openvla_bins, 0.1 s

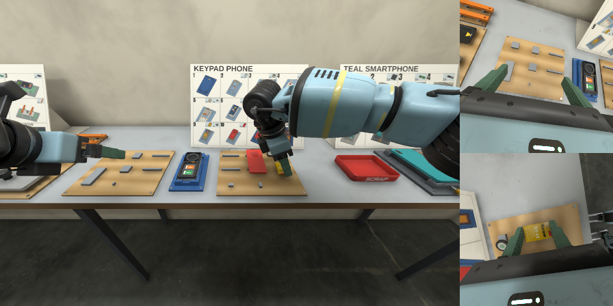R 161 36 453, 42 74 52, 0 58 -82, 53. L -312 4 351, 0 11 99, 100 0 0, 110. Base. Head 0 35. Camera 315, 0 -82 -58

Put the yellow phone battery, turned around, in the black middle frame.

127 126 127 128 127 127 117 128 128 128 128 128 128 255 128 128 128 128 128
